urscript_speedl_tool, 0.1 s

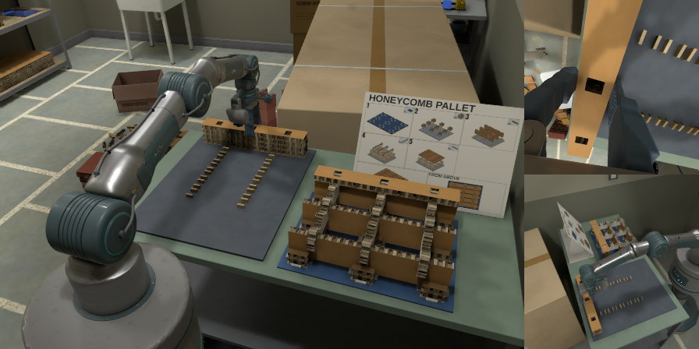R -81 788 1351, 1 100 3, -34 3 -94, 52. Base. Camera 872, -3 58 81, 100 5 0

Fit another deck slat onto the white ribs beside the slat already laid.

speedl(in_tool([0.011, 0.006, -0.048, 0.00, 0.00, 0.00]), a=5)
rq_move(125)
set_base([0.000, 0.000, 0.00])
